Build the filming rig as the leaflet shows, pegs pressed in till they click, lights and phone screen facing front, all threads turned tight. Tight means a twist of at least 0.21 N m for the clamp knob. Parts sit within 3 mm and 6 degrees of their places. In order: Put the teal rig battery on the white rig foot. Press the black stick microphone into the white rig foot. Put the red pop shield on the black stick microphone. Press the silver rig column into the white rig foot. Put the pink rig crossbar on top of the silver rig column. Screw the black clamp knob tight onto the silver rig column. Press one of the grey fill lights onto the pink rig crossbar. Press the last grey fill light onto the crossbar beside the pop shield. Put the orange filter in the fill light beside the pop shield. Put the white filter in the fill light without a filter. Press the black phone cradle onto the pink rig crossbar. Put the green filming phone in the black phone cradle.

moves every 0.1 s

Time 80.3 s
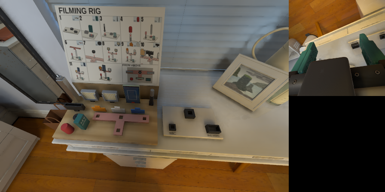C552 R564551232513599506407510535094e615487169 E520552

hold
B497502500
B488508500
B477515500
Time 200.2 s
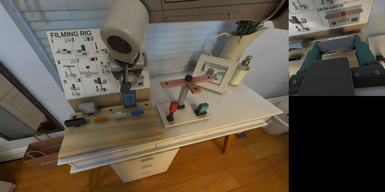C544 R487560343487581558598500522070e569500283 E504544

R554478499
R554480500
R554483502
R554486504
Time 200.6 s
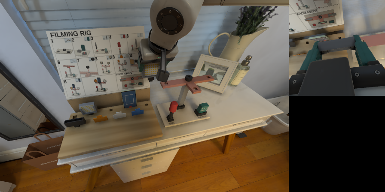C544 R510552343488581558598500522070e588498274 E504544

R555488506
R556492508
R556495510
R555498512
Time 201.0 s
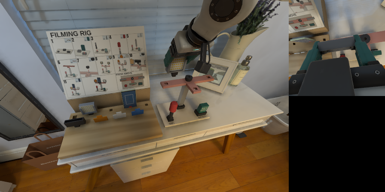C544 R533549347487581558598500522070e604499264 E504544

R555501514
R554504516500500500500
R552505516
R551507516
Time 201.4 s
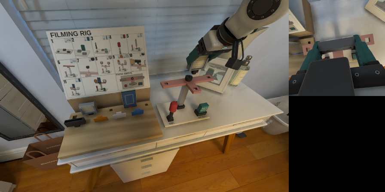C544 R556551353487581557598500522070e614506256 E504544

R549507516500500500500
R545508515
R539508512
R525511508
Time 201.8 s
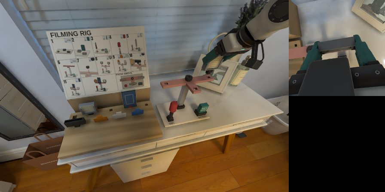C544 R573554359487581557598500522070e619513253 E504544

R513512504
hold
R502502499
hold
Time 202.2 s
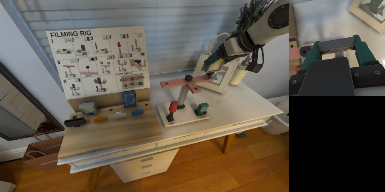C544 R576557359487581557598500522070e620516252 E504544

hold
R499499500
hold
R499499500
hold
R499500500
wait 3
R501503499
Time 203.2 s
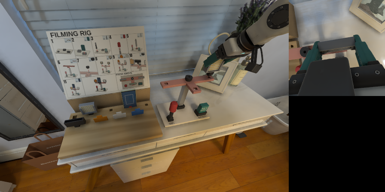C544 R575557359487581557598500522070e620516252 E504544

R501507498
R501509498
R501507499
R500505500
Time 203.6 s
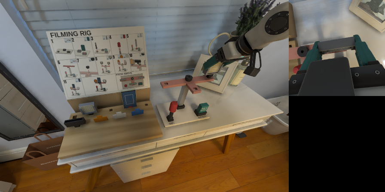C544 R576560359487581558598500522070e621517252 E504544

hold
hold
hold
R500505500
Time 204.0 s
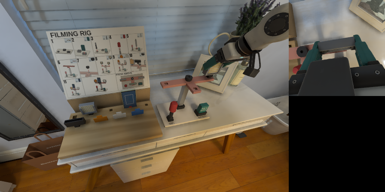C544 R576561359487581558598500522070e621517252 E504544

R500509500
R500512500
R500514501
hold
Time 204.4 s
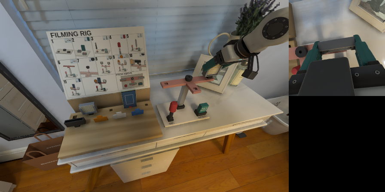C544 R576562359487580558598500522070e621518252 E504544

hold
R500503500
R500497500
R500496500
hold
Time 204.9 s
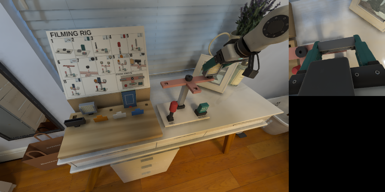C544 R576562359487581557598500522070e621518252 E504544

hold
R500499499
hold
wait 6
R500499500500500500514
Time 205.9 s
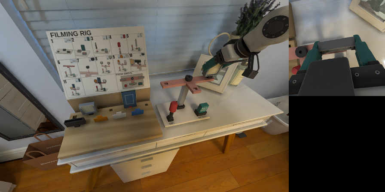C544 R576562359487581557598500522070e621518252 E504544

hold
hold
hold
hold
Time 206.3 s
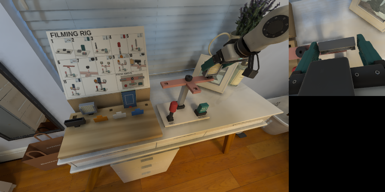C544 R576562359487581557598500522084e621518252 E504544

hold
R500498498
R501487493
R503476489
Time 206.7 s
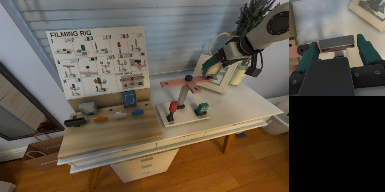C544 R576558357487581558598500522084e621517251 E504544

R503472488
R502478489
R501487494
R500496498
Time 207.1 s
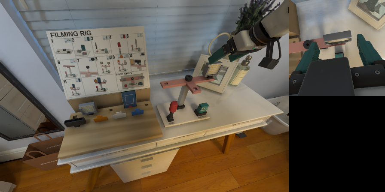C544 R577551354487581558598500522084e623512248 E504544

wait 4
R501500499
hold
hold
R500500500
hold
hold
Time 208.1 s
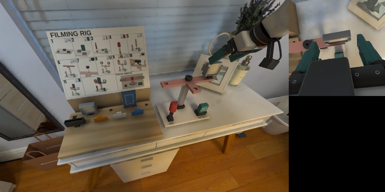C544 R577551354487581557598500522084e623512247 E504544

R496500498
R490499494
R478502489
R465507486
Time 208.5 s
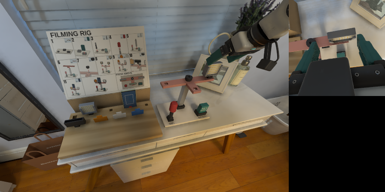C544 R572551351487581557598500522084e623511247 E504544

R455512485
R451514484
R450514483
R449515483
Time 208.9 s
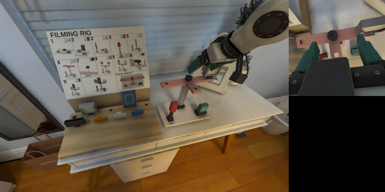C544 R553557345487581558598500522084e618507252 E504544

R449515484
R449515484
R450515485
R449515486
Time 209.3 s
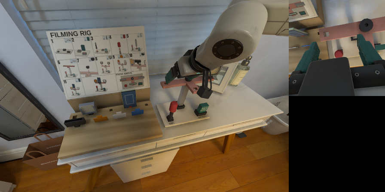C544 R531564339487581558598500522084e608505262 E504544

R448515488
R448515489
R448515490
R448515491
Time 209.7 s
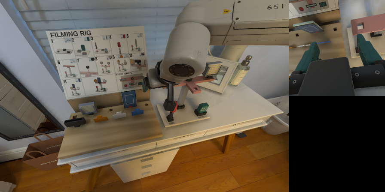C544 R509570334487581557598500522084e593505274 E504544

R447514492
R448515493
R447515495e452514521
R448515496
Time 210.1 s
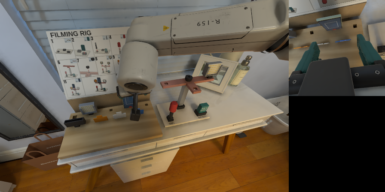C544 R487577332487581557598500522084e573509284 E504544

R447514497
R447514499
R447515499500501500500
R448515500
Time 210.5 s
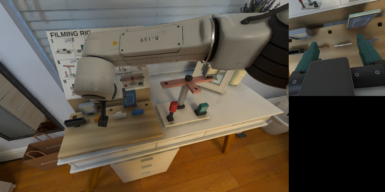C544 R467583332488581557598500522084e551515290 E504544

R448514500
R449515500
R452514500
R456513501
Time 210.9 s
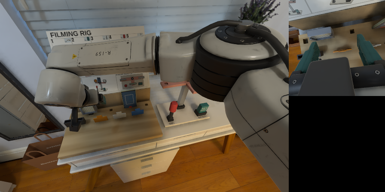C544 R445589332488581557598500521084e530522289 E504544

R467512502
R479511504
R491508505
hold
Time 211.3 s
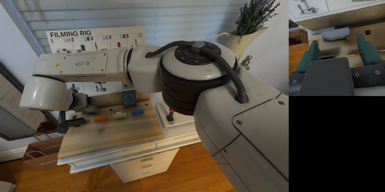C544 R433595333488581557598500521084e519526287 E504544

hold
R500499500
hold
R500501501
R499506504
R498513508
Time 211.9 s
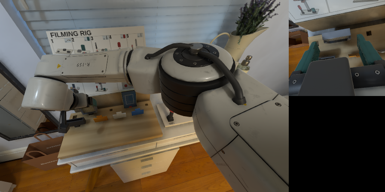C544 R433596334488581557598500521084e519527287 E504544

R497518510
R497519512501499500500
R497516511
R498512508
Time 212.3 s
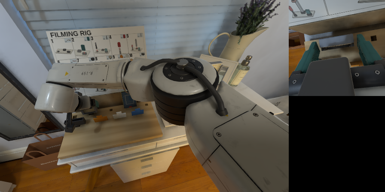C544 R432603339488581558598500522084e516533286 E504544

R499506504
R500502501
hold
R500499499500500501473
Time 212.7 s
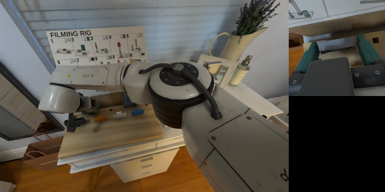C544 R431605340487581558598500522084e515534286 E504544

hold
R500499500500500500500
hold
hold
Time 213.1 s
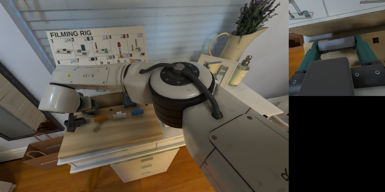C544 R431605340487581558598500522071e516534286 E504544

hold
hold
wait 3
R500493500
R501486500
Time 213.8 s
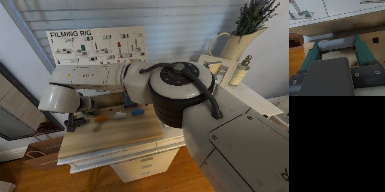C544 R431605340487581558598500522070e516533286 E504544

R505480499
R511479499e515490505
R523475499
R534473498
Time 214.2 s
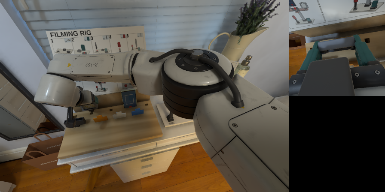C544 R434597340487581558598500522070e522528288 E504544

R543469497
R546468496
R548467496
R548468497
